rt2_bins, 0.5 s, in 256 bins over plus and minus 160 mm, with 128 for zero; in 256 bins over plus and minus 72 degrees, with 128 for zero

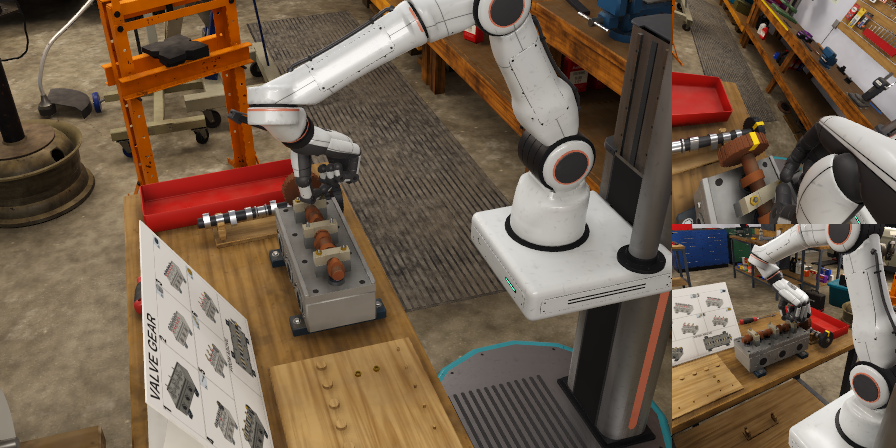R 513 -92 152, 1 1 -100, -79 -61 -1, 0, tips 24 54 155, 26 78 157, 9 62 97, -14 58 86, -31 58 78. Base. Camera 758 1172 958, -17 -81 -56, -97 24 -5

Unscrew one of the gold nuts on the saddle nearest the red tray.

0 127 125 129 128 128 228 255 129 131 126 129 126 126 128 129 125 127 129 125 128 129 126 128 128 128
